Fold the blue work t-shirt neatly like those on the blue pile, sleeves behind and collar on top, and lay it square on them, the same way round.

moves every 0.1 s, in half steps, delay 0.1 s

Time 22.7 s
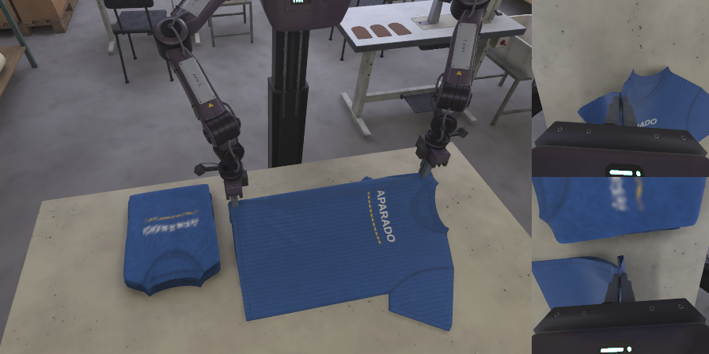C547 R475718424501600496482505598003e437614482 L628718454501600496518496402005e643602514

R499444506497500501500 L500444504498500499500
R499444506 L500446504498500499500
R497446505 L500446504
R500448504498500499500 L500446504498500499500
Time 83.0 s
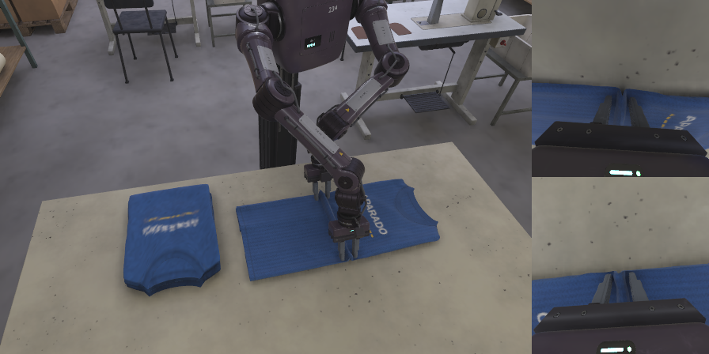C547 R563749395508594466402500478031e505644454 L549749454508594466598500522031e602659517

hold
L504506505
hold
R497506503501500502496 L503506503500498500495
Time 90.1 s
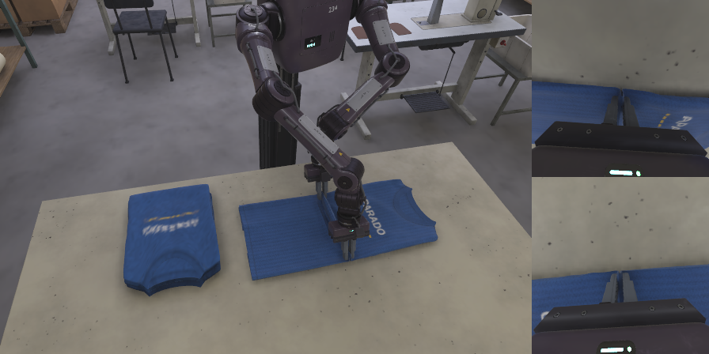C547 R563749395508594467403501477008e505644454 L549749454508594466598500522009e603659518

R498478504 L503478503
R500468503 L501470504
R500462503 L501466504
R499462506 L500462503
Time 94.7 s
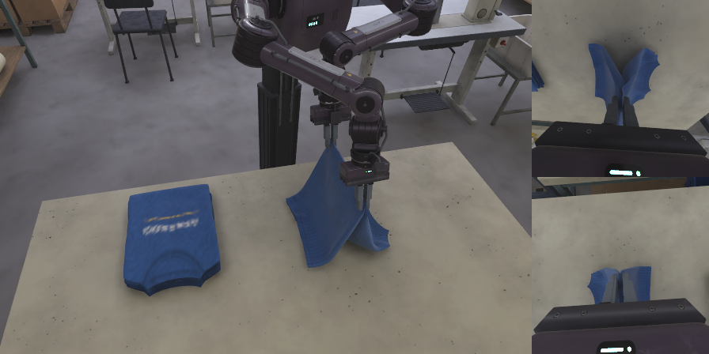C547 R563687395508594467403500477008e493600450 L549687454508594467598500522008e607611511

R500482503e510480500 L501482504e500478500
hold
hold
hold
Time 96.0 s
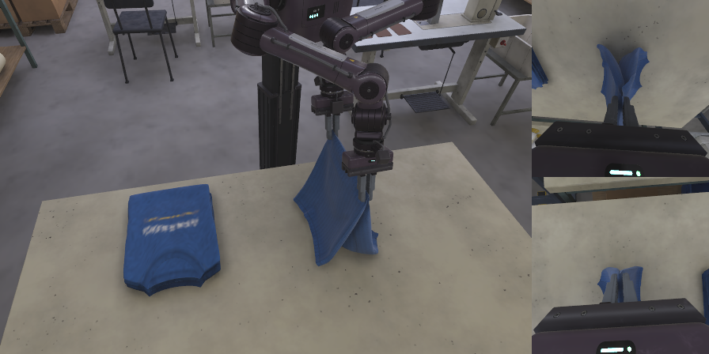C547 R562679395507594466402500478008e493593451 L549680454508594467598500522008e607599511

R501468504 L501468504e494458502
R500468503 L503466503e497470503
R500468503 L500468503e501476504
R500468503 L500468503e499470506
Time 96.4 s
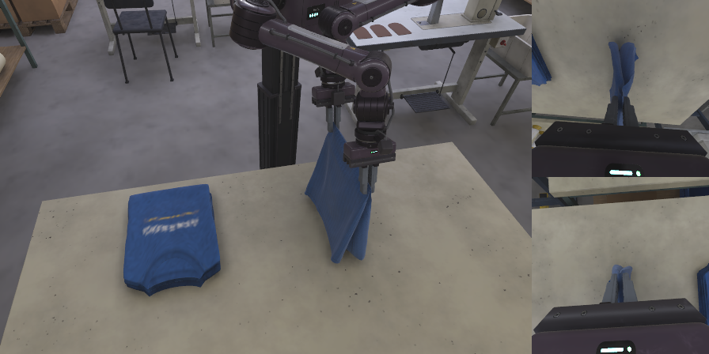C547 R562671395507594466402500478008e492590451 L549672454508594466598500522008e606590511

R501466504 L501468504e494466505
R501466504 L501466504500498500500e497472505
R499466506 L501466504e498480504
R501466504 L501468504e497476505
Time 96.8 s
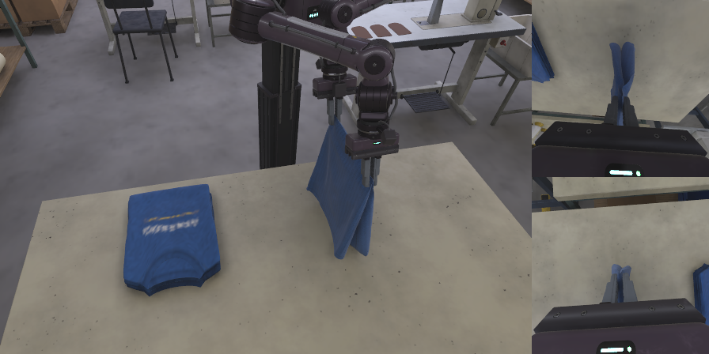C547 R562665395507594466402500478008e492587451 L549665454508594467597500522008e606584512

R500468503 L501468504e495466509
R497470503500502500500 L505468503500504500500e500468510
R494470502500506500500 L508470504500508500500e506468513
R491472502500510500500e512482506 L512472506500510500500e510466515
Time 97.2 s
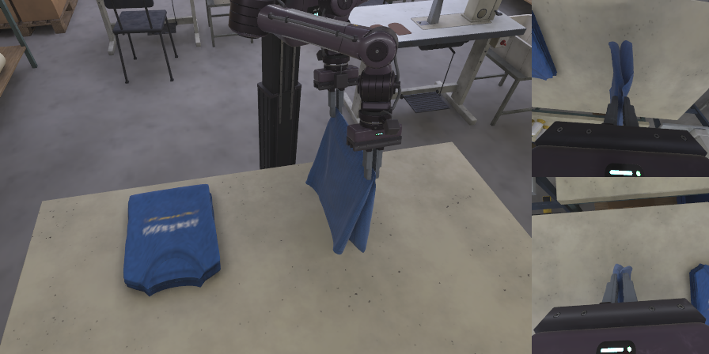C547 R562658395507594466402500479008e492584452 L549658454507594467598500522008e605577514

R491474502500512500500e513478507 L515474506500512500500e515474516
R491472502500512500500e512480506 L517474505500512500500
R488472502498514501500e512482506 L518474503500512500500
R488472502498514501500e513480507 L517474505500512500500
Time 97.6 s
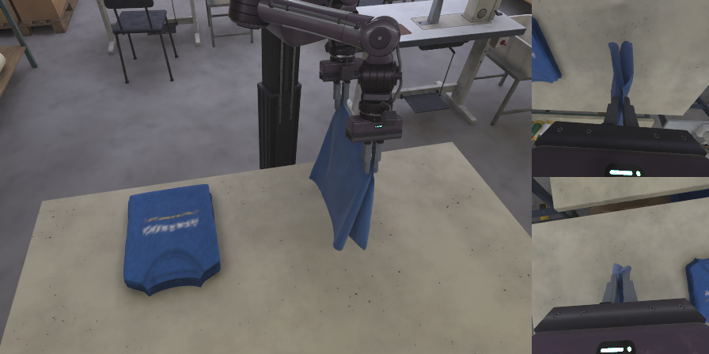C547 R560652395504594466401500487008e492579453 L552653455505594466599500513008e608571518

R488474502500514500500e511484507 L517474505500514500500
R486478501500516497500e508484507 L521476504500518500500
R483480501500520497500e509480508 L527480501499520498500
R483480504500522497500e509480508 L530482502499522496500
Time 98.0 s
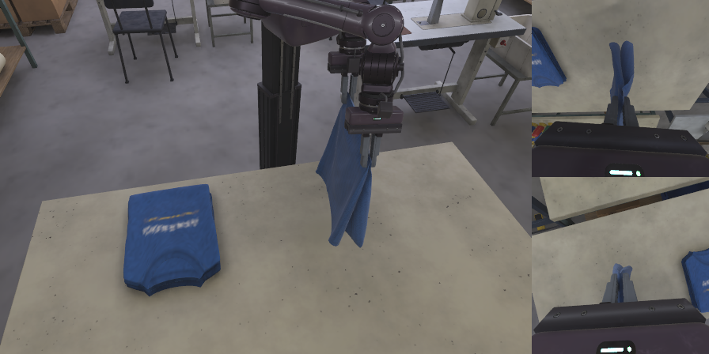C547 R557647394501594466400501498008e493575455 L556648455501594466600500502008e614568521

R484482505499522498500e508480509 L531482500499522496500
R482484507497524497500e508480509 L530484499500522497500
R479482506499524496500e505482509 L530484499500524497500
R479482506500524497500e505490506 L532484498499524496500
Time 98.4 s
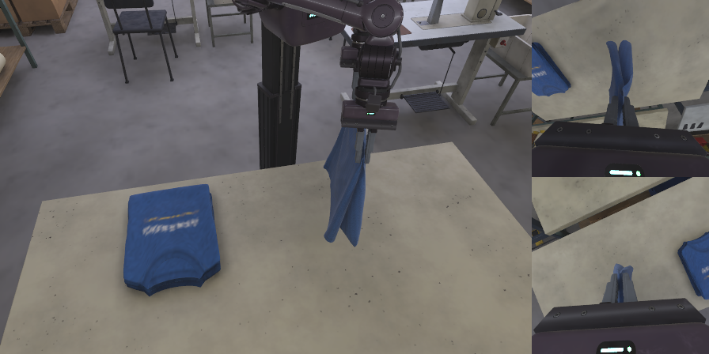C547 R553644394497594465401503516008e492569457 L562644454498594466599497485008e619566525

R481484508500524497500e503496503 L530484496497524497500
R482486510497524497500e502490506 L531486493497524497500
R482490512497526497500e502486509 L532490492498524494500
R481492515497526497500e501492504 L529492492498526494500e516508507
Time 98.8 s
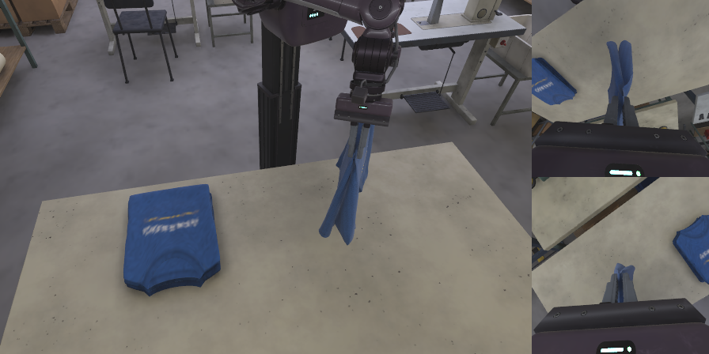C547 R549641395494594466405506531008e491566458 L568641452494594466595495469008e624565529

R481492515498526494500e497496503 L529492492497526497500e518512506
R481492515499526496500e499492506 L530492489497526497500
R481492515497526497500e503488507 L531492488496526495500
R483492517497524497500e501492504 L527492489496524495500
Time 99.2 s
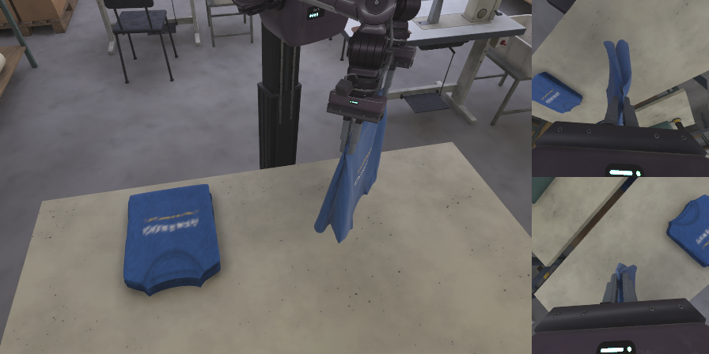C547 R545640397490593466415510551008e489564460 L576640449490594466586491449008e628566532

R483494517497524497500e501496502 L526494487497522497500
R487494516497522497500e504492505 L521496488497522497500
R487498516497520497500e508490507 L518498488497520497500
R488498517496520498500e507494505 L518498488497520497500
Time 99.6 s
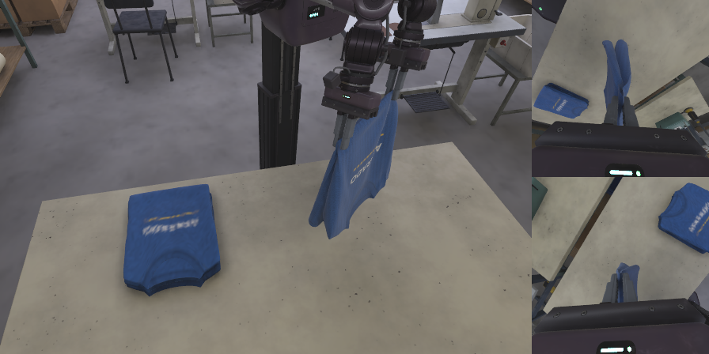C547 R541639400487593466425513565008e488561461 L581639445487593466575487435008e629565533

R488496517496520498500e506498501 L517498486496520498500
R488498517497520497500e504500499 L517498486496518498500
R490498516499518498500e508496504 L516498487496518498500
R491498515499514498500e512492506 L511498491497516497500
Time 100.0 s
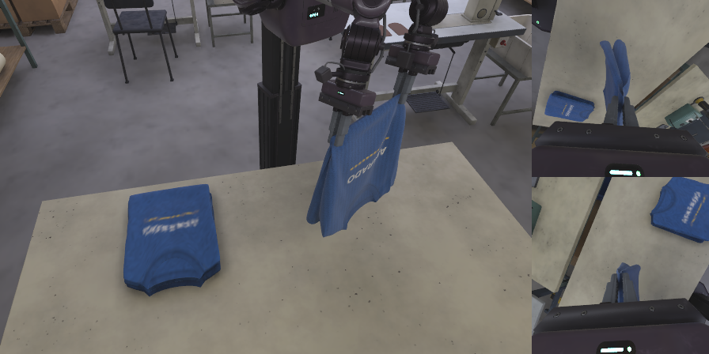C547 R538639403484593466436517575008e486560462 L585639442484593466564484425008e630566533

R494496512499510498500e512492506 L509498495499510498500
R496498511498508501500 L506498498498506501500
R496498511498506501500 L504498499500506500500
R498498510500506500500 L503498500500506500500
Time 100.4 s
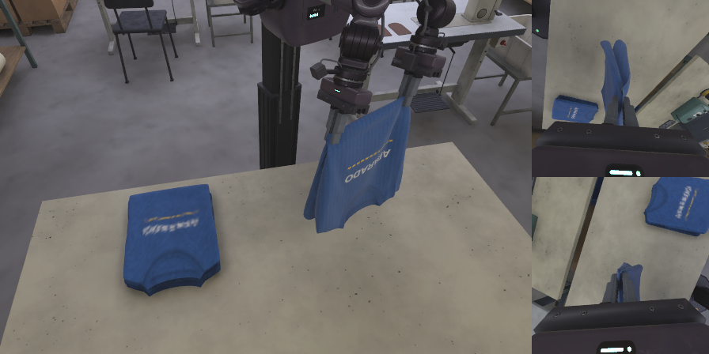C547 R537639404481592467443518580008e487558464 L587639439481592467557483420008e629566533

R496496508 L503498500500506500500
R496498508500504500500 L503498500500504500500
R498498507500506500500 L503498500499504498500
R498498507
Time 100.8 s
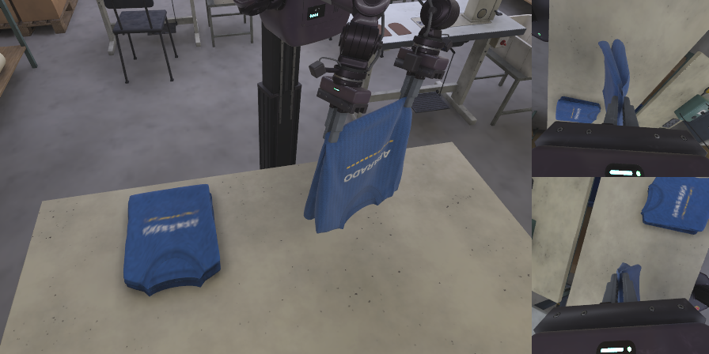C547 R536639406480592467446518582008e487558464 L587639438480593468554483417008e629566532

hold
hold
hold
hold
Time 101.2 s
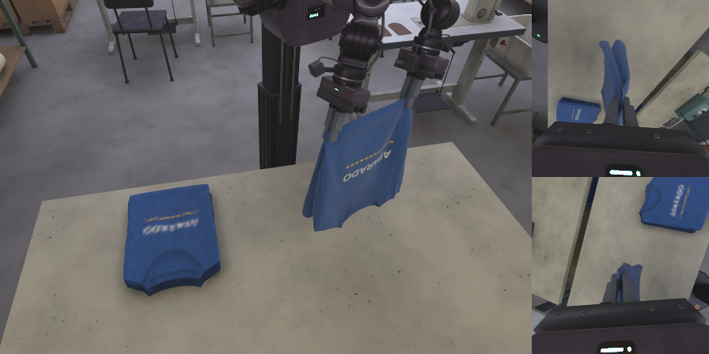C547 R536639406479592468448517583008e487558464 L587639438480593468553482417008e628566532

hold
hold
L502498506
hold
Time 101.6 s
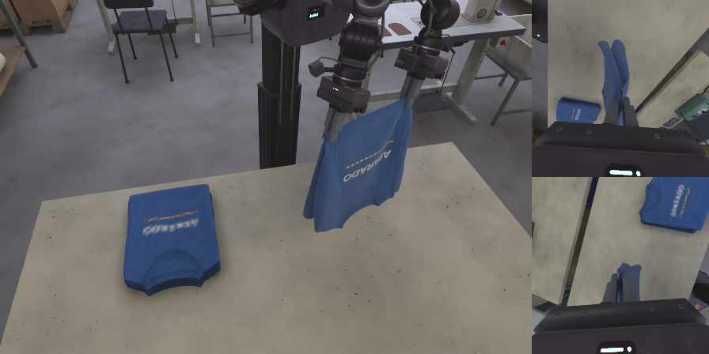C547 R536639406479592468448517583008e487558464 L587639438480593468553482417008e628566532

hold
hold
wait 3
B500498499
B498492495
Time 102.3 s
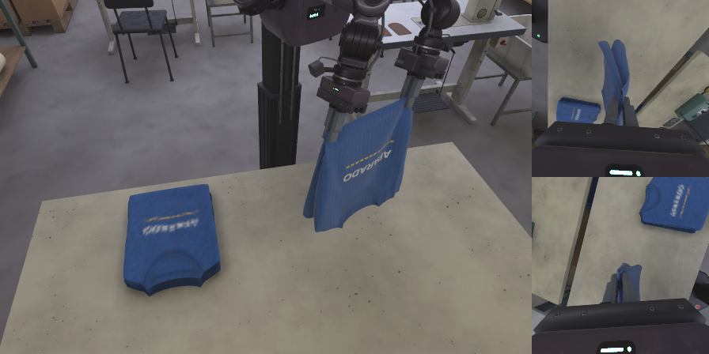C547 R536639406479592468448517583008e487558464 L588639438480593468553482417008e629566532

B496484490
B495476485
B493468481
B491460476
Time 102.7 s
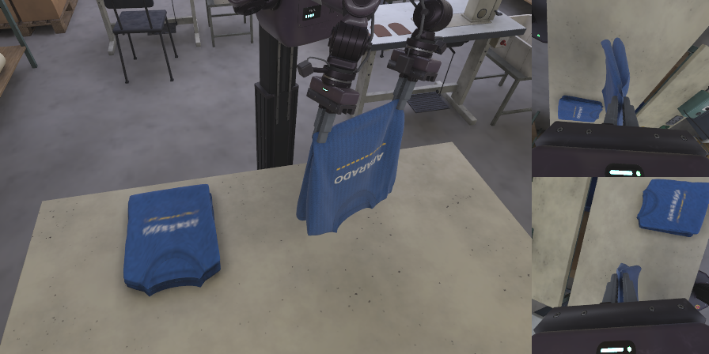C547 R527638404478592468450517585008e478558463 L580639435479592468551483416008e622566527

R492500499 B490454472
B489450470
B488447468
B487445466
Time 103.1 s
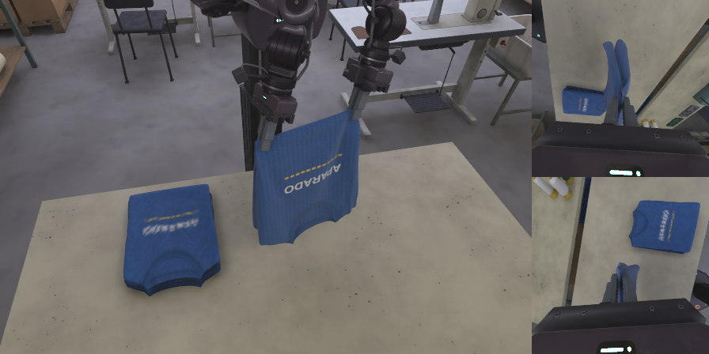C547 R493639398476592470457517589008e450558461 L548639425477593470544483412008e599566514

B487444465
B487444466
L499498504 B487446467
B487448468
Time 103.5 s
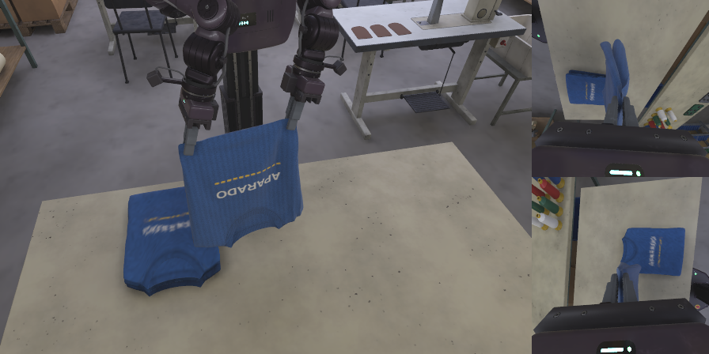C547 R451639396473592473466517593008e415558463 L508639417474593473534482408008e569566500

B489452470
B491457474
B492463478
B493471482
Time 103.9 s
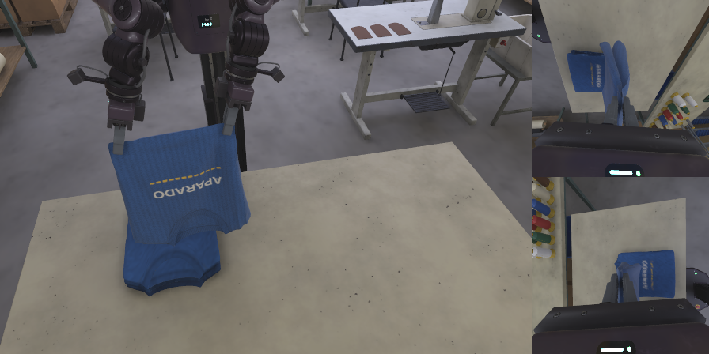C547 R414639397471593475475517595008e385558467 L473639413472593475526482405008e541566490

B495479486
B497486491
hold
hold
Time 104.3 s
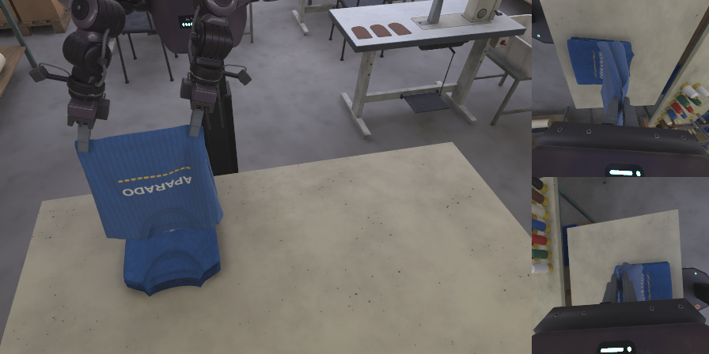C547 R398639399470593477479517596008e372558470 L457639412471593476522482404008e528566486

hold
B500500500
hold
hold
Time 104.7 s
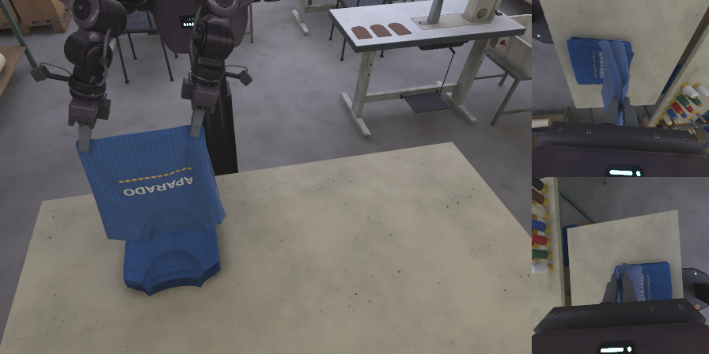C547 R398639399469592477479517596008e371558470 L458639412470593477522483404008e528566486

hold
hold
hold
hold
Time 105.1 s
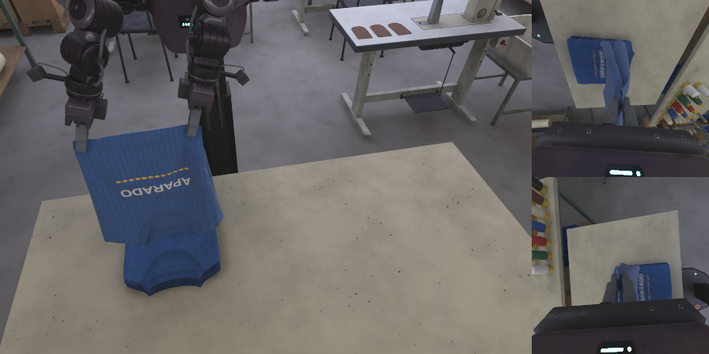C547 R396639400470592477479517596008e371558471 L456639412471593477521482404008e527566486

hold
hold
hold
hold
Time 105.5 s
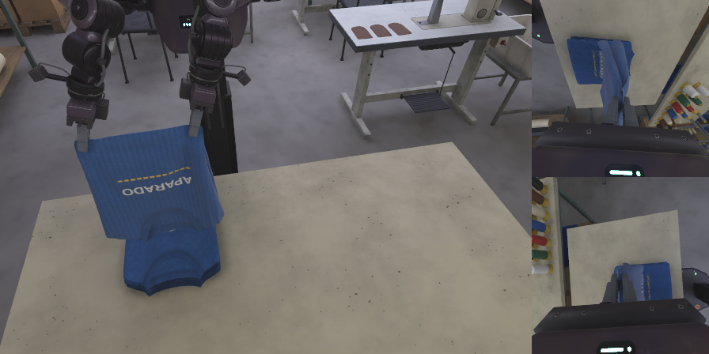C547 R397639399470592477479517596008e371558471 L457639412470593477521482404008e527566486

hold
hold
hold
hold
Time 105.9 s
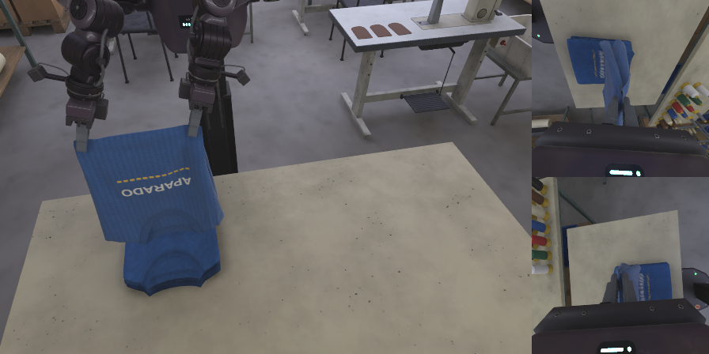C547 R397639399470592477479517596008e371558471 L456639412470593477521482404008e527566486

hold
hold
hold
hold
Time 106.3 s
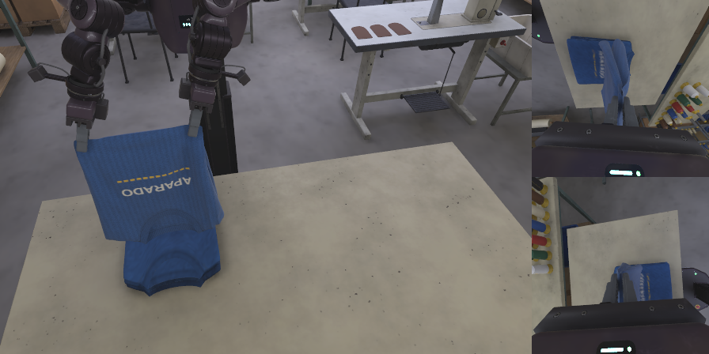C547 R397639399470592477479517596008e371558471 L456639412470593477521482404008e527566486

hold
hold
hold
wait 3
R504500489497500501500 L504498489497502501500
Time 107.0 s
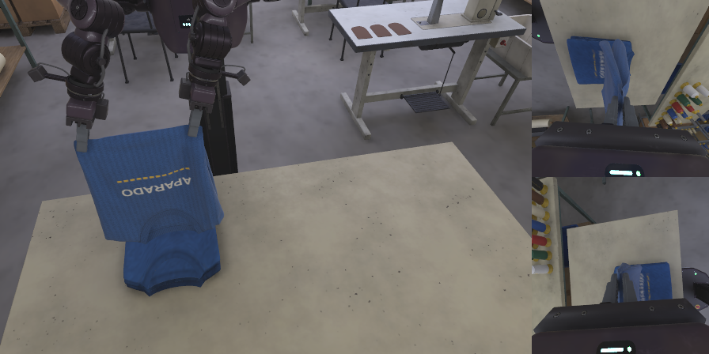C547 R397639399470592477479517596008e371558471 L456639412470593477521482404008e527566486

R508500475494500499500 L506500474496502500500
R511502467494500499500 L509502466494502499500
R509502466494500499500 L509500466493500500500
R508500467494500499500 L508498467493500500500
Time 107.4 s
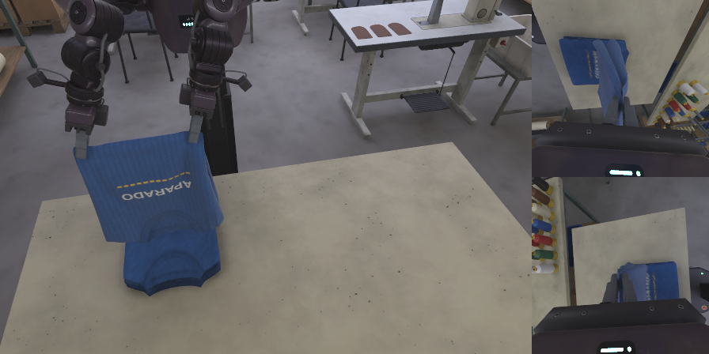C547 R398639393470592474479521596008e373559469 L457640406471592474520479404008e525567485

R507498469494500499500 L509500470492500498500
R507498469491500499500 L509500470492500498500
R507500469491500499500 L509500470494500499500
R509500470494500499500 L510500468494500499500
